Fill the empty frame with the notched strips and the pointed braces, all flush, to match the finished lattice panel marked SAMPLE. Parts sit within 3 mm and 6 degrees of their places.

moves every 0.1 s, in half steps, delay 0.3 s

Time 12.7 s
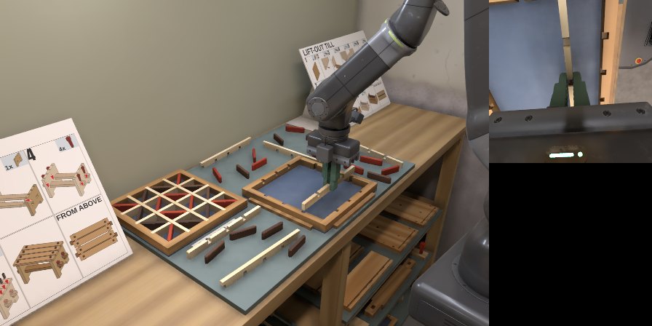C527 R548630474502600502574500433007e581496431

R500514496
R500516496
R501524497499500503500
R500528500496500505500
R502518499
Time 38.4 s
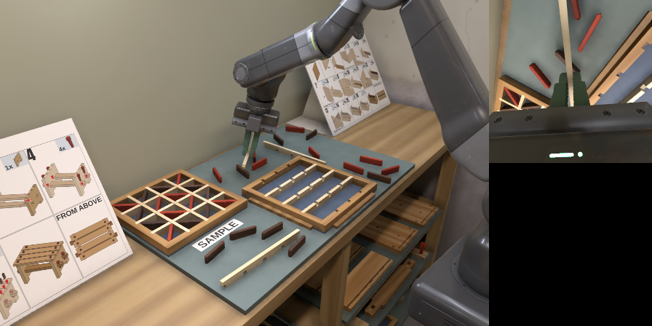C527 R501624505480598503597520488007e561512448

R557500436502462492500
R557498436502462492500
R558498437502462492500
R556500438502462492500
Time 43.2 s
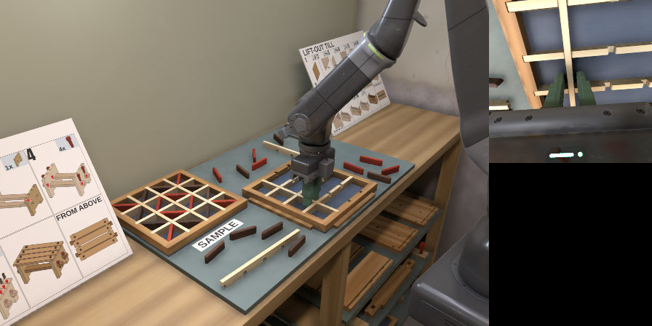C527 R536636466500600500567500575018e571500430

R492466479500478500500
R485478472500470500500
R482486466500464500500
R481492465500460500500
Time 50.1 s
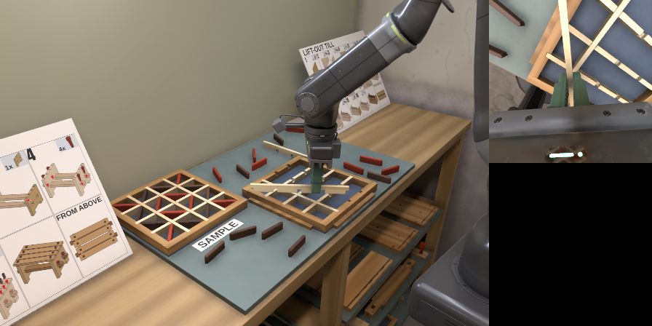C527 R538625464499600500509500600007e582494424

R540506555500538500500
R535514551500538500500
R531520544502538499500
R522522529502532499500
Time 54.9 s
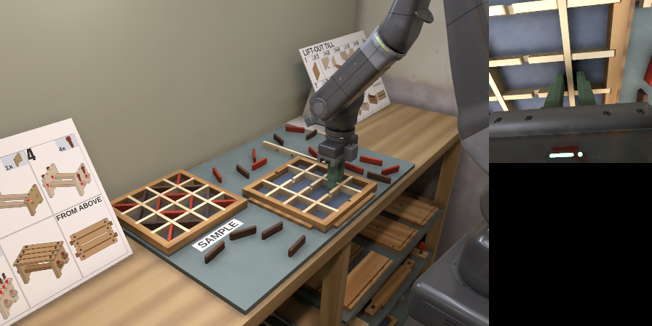C527 R554637487500600500567500575018e578501442

R487458548
R478474572
R474488585
R473498591
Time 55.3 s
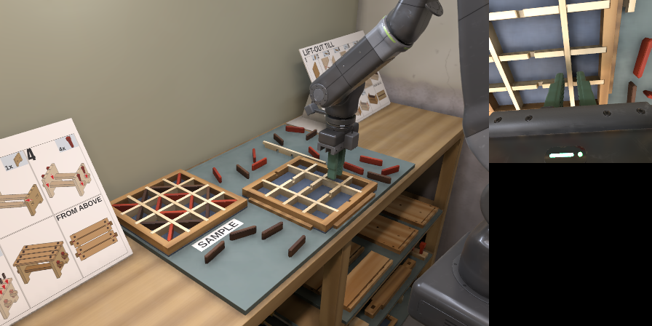C527 R553628489500600500567500575018e583498439

R473500591
R474502585
R476504577
R481510562
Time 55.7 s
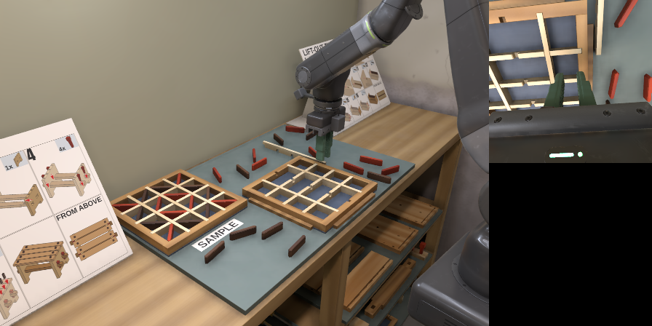C527 R548625506500600500567500575018e579502447

R485516546
R491518528
R497516514
R499508503
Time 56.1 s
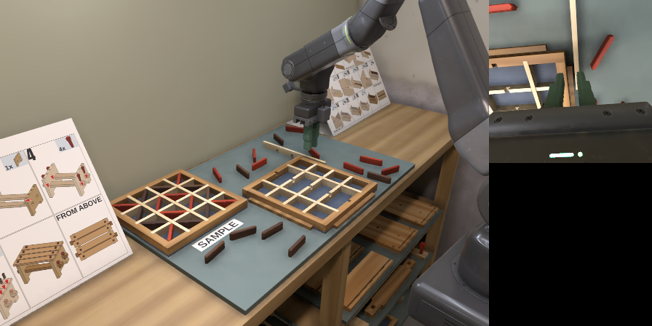C527 R542626523500600499567500575018e575510458

hold
hold
R498514501
R497528507
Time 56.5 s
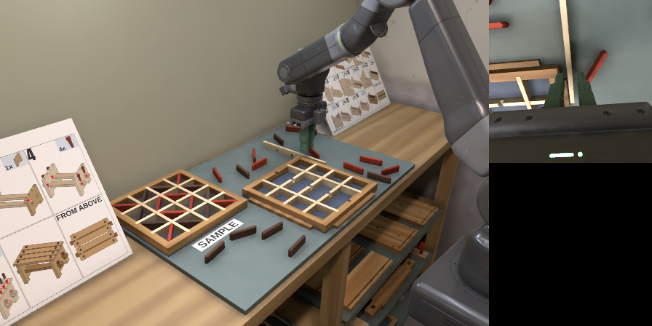C527 R541630527500600500567500575018e573514462

R497530507500502500500
R498524504
R497518499
R497512499
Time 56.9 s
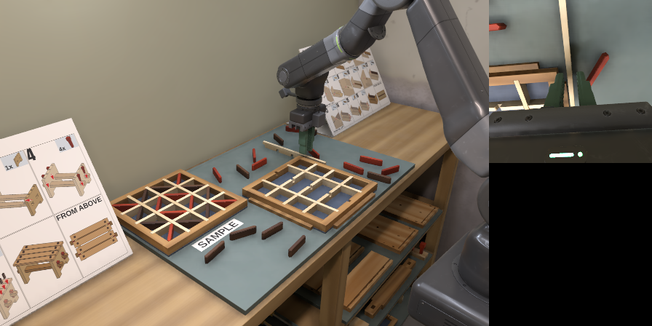C527 R541633528500600500567500575018e571515463

R500506500
R502504499
hold
hold
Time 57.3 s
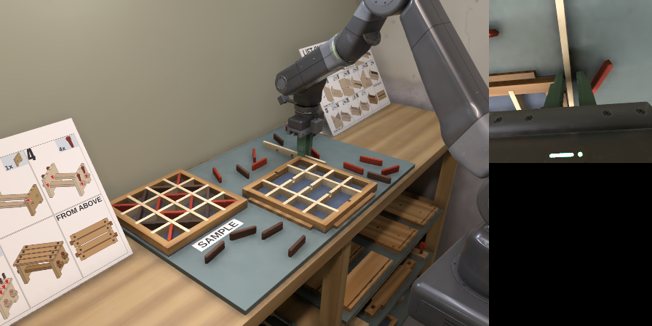C527 R540637529500600500567500574018e570518465

R501498497500500500482
hold
hold
hold
hold
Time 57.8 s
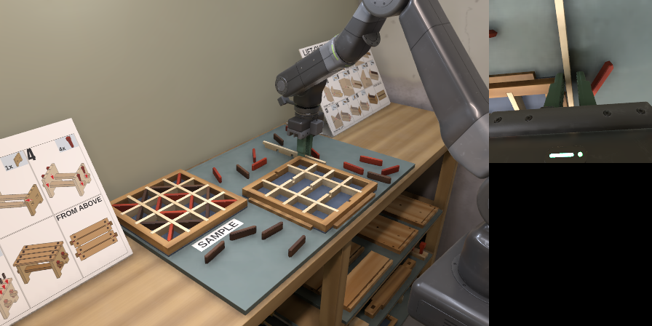C527 R540638529500600500567500574018e570518466

hold
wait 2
R500468500
R501438495
R504436467
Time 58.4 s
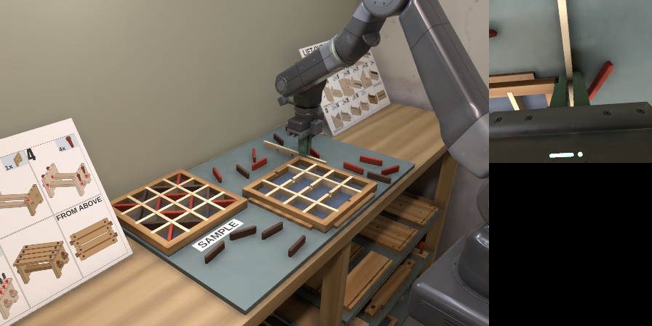C527 R540638529500600500567500574007e570518466

R507454438
R509472410
R511486393
R511494386
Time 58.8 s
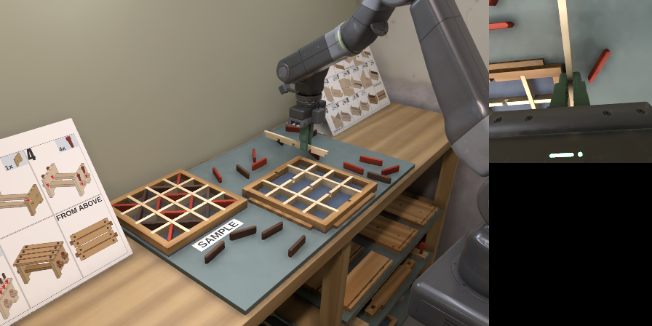C527 R540628525500600500567500574007e573513461

R511498386
R512502388
R511506393500498500500
R508512409
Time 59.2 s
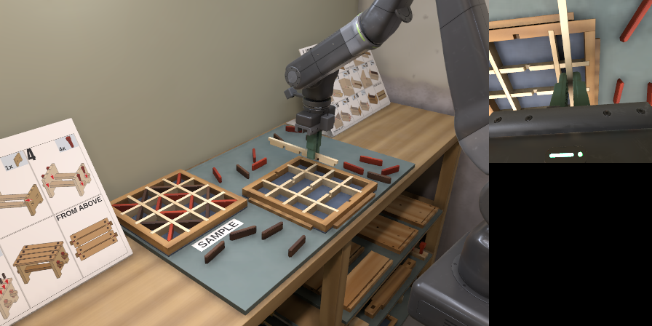C527 R542625502500600500567500574007e577503447

R508518428
R506522455
R503524477
R502516492
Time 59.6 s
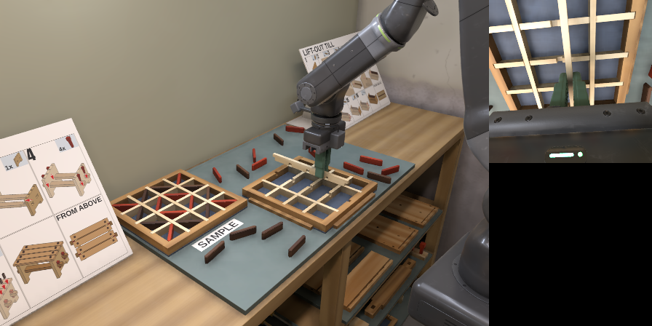C527 R544627481500600501567499575007e580497434

hold
hold
hold
hold
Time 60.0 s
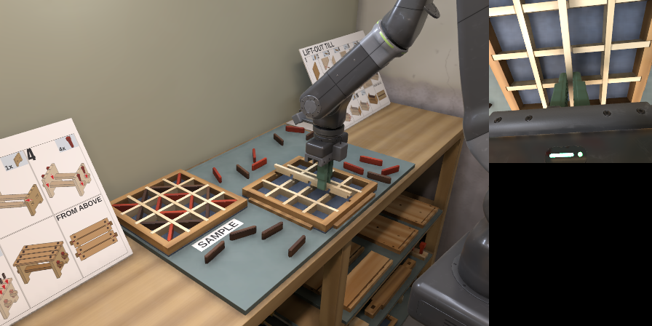C527 R545631476500600500567500575007e578498433

R502506499
R501514497
R499518498
R500516500
R503512501
R505504501
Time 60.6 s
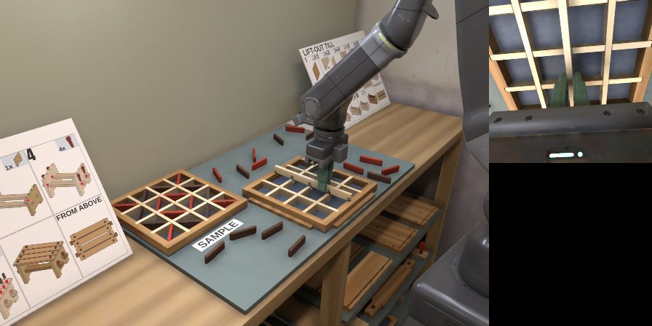C527 R545633476500600500567500575007e577498434

hold
R504502502
hold
R502502499
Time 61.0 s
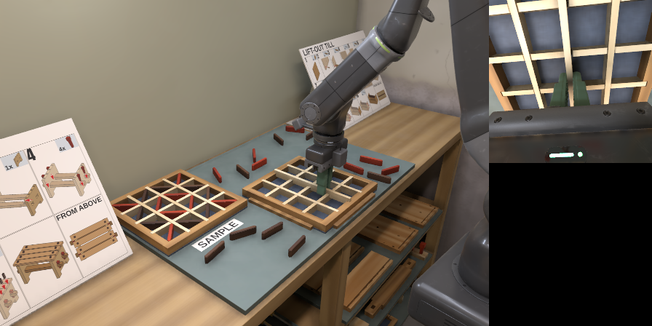C527 R545635477499600500566500575007e576499435

R499508498
R499514498
R501510497
hold
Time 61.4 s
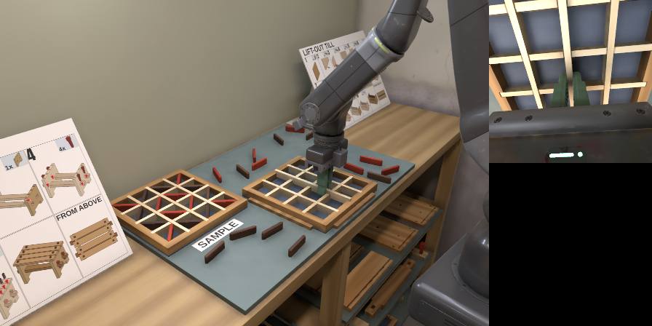C527 R545635477500600500567500575007e576500435

hold
R502498499
hold
hold
hold
R502500499500500500511
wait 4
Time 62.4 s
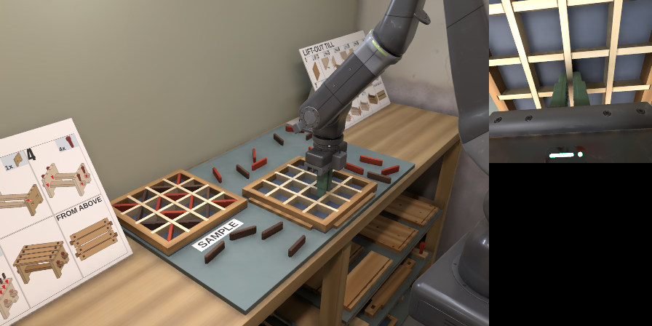C527 R545637477500600500567500575007e574500436

hold
R502488499
R502462499
R493444504500502500500
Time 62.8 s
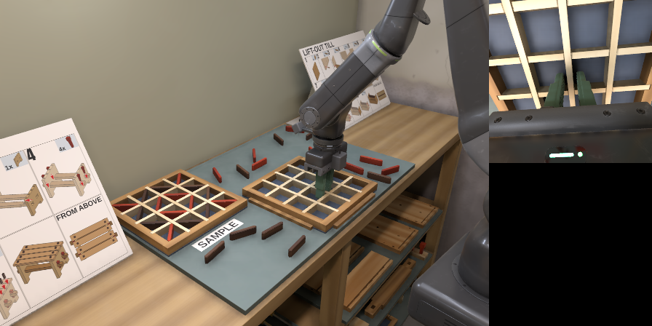C527 R545637477500600500567500575018e574500436

R473446516500504500500
R450462532500506500500
R428478548500510500500
R416490555500514500500
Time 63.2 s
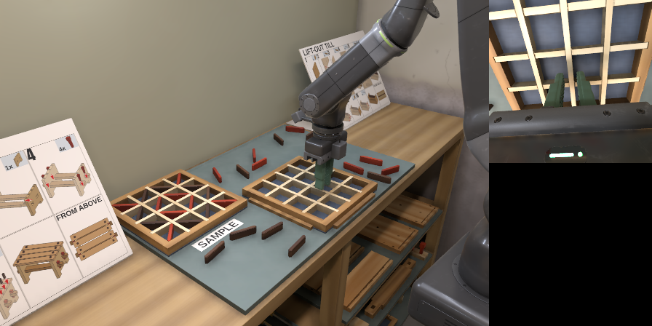C527 R544630477500600500567500574018e578498433

R413498557500514500500
R414500556500514500500
R416500557500514500500
R417500556501514502500
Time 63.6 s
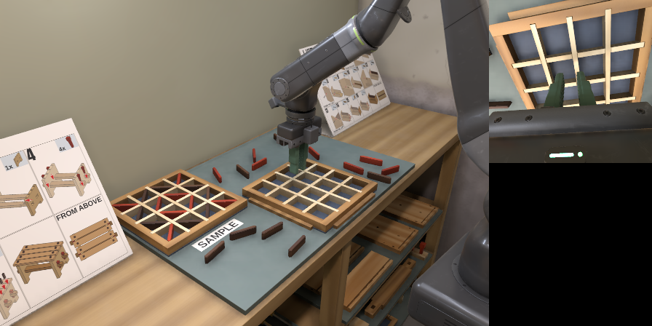C527 R528625488500600500573500568018e573501436

R418500554501514502500
R426504549501514502500
R440510540501514502500
R456516528501512502500
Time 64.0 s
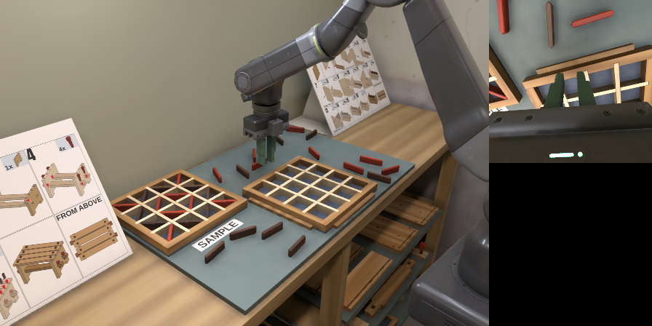C527 R509625500500600500580500560018e561511444

R474518518501510502500
R488516507500506500500
R497508502
hold
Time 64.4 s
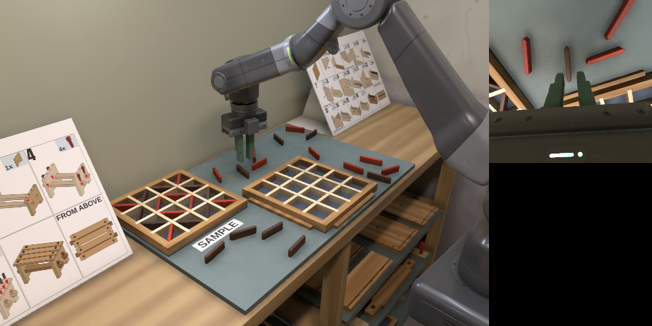C527 R497628508500600500585500552018e552520450

hold
hold
hold
R504498500
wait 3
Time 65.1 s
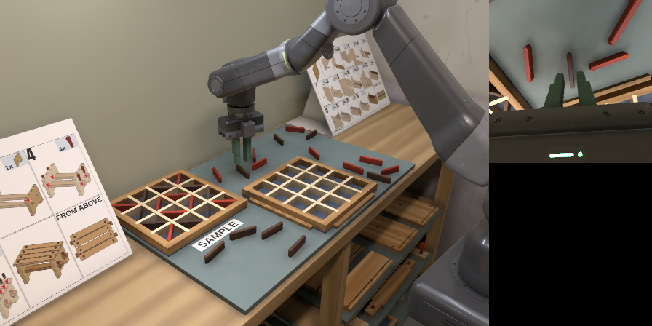C527 R496630509500600500586500551018e550523452

R503514498
R502530496501498502500
R501536497
R502530499
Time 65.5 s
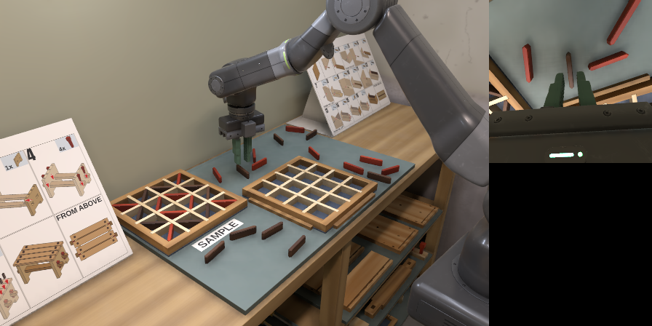C527 R496630509500600500586500551018e551523452

R502518499
R502508499
R502502499
hold
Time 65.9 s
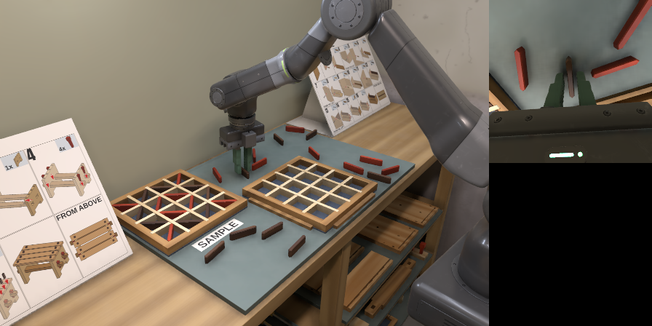C527 R496637509500600500586500551018e549525453

R502498499500500500482
hold
hold
hold
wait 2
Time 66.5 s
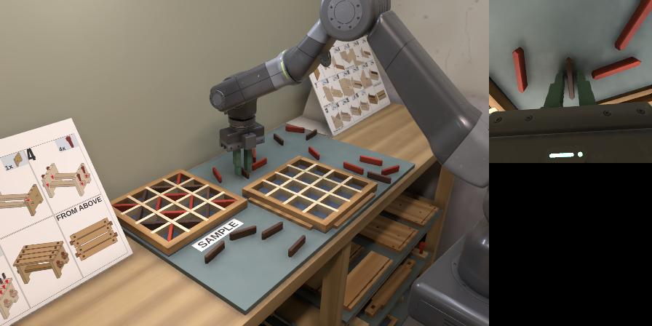C527 R496638508500600500586500551018e548526453

hold
hold
R503468501
R505438497500502500500
R520434486500508500500
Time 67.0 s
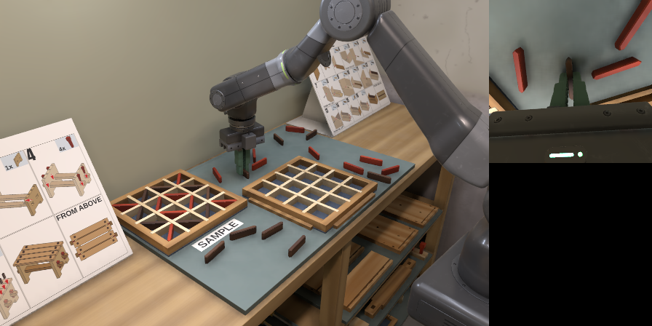C527 R496638508500600500586500551007e548526453

R535452472500514500500
R554472458500522500500
R567488448500528500500
R569500447498530501500
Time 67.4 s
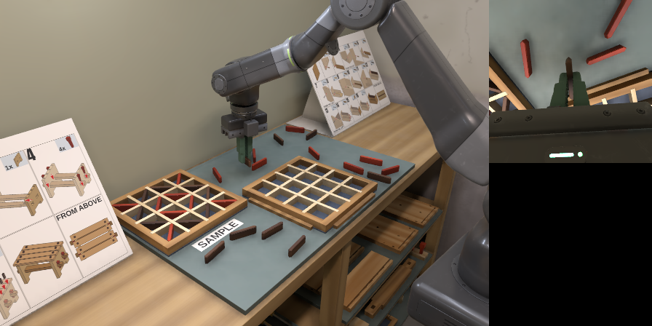C527 R498627507500600500588500548007e552520450

R561506454497532499500
R548514464499532498500
R536522471500530500500
R522522482500526500500
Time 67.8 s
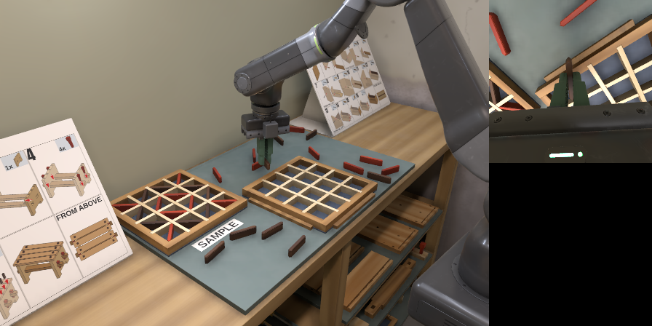C527 R512625496499600500596501529007e561510444

R512518493500518500500
R505510497500510500500
hold
R502498499
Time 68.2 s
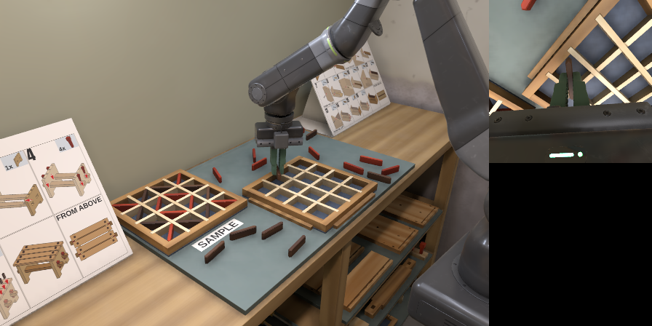C527 R518630492500600500600500508007e564507441

hold
hold
R500504500
R502510499
R502516499502500499500
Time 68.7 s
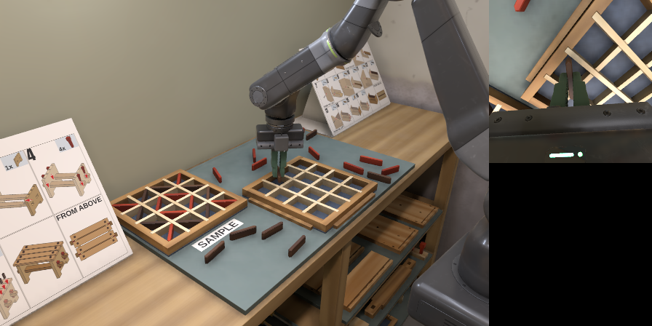C527 R518631491499600500600501505007e564508442

R502518499
R502522499
R502522499
R502514499
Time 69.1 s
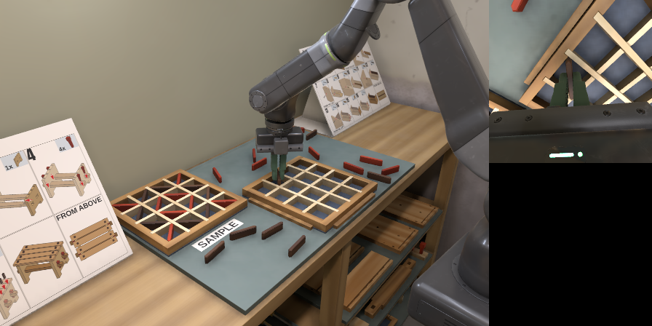C527 R518633491500600501600500505007e563509442

R502504499
hold
hold
R502498499
hold
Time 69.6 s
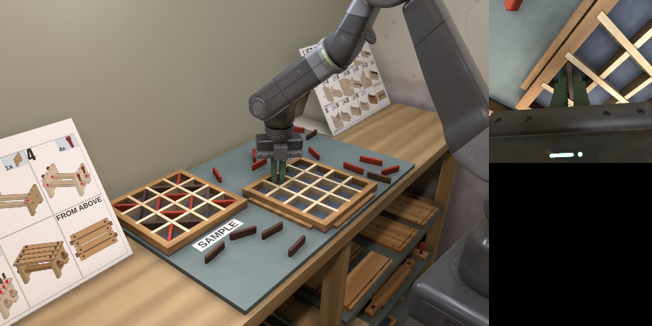C527 R518637491500600501600500506007e561511444

hold
hold
R502498499500500500511
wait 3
R502490499
R502464499
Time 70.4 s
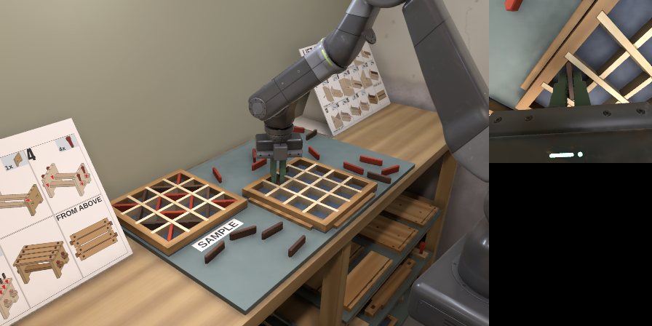C527 R518637491500600501600500505018e561511444

R501446509
R492448530
R483462554
R475478575
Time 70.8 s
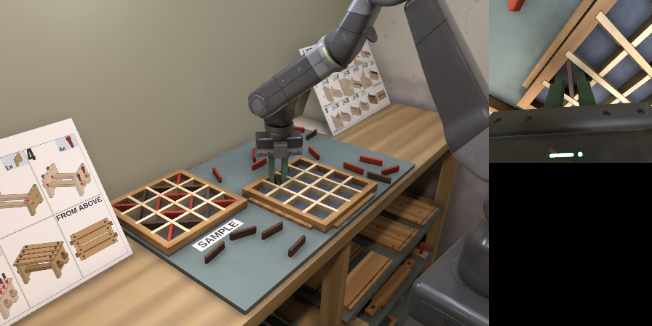C527 R518634491500600501600500505018e562509442

R472488589
R470496595498502501500
R471500592
R472502586
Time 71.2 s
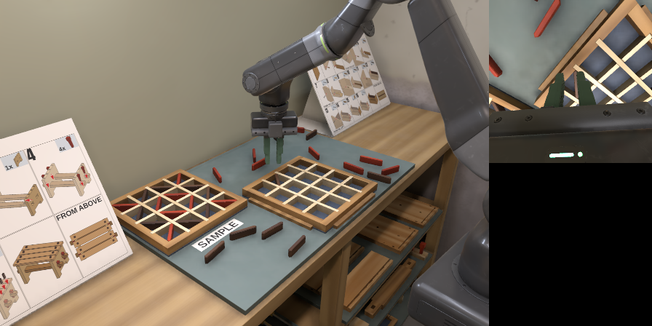C527 R515625502500600501600500505018e563510446

R473506576
R480512563
R485516546
R493516527
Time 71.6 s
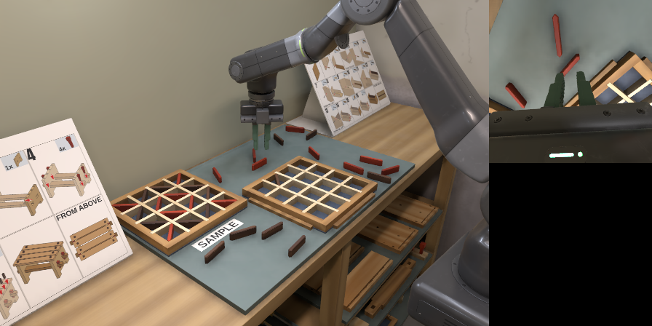C527 R508625522500600499600500504018e557521458

R497514511
R499508503500502500500
hold
hold
